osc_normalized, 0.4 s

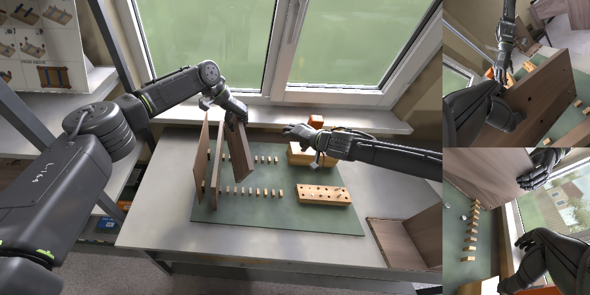R 623 -221 912, 50 -10 -86, 61 74 27, 69, tips 13 -2 104, 17 78 106, 4 81 105, -10 81 102, -23 81 89. L 613 -11 972, 1 0 -100, 1 100 0, 8, tips 18 -30 103, 16 -52 106, 3 -48 105, -11 -53 103, -25 -52 93. Base. Head 4 47. Camera 135 4 1391, 68 5 -73, 7 -100 0

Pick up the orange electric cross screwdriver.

[0.001, -0.129, -0.014, -0.240, -0.292, 0.204, -0.73, 0.000, 0.000, 0.000, 0.000, 0.000, 0.000, 0.000, 0.000, 0.000, 0.000, 0.000, 0.000, 0.000, 0.000, 0.000, 0.000, 0.000, 0.000, 0.000, 0.000, 0.000, 1.00, 0.000, 0.000, 0.000, 0.000, 0.000, 0.000, 0.000, 0.000, 0.000, 0.000, 0.000, 0.000, 0.000, 0.000, 0.000, 0.000, 0.000, 0.000, 0.000, 0.000]
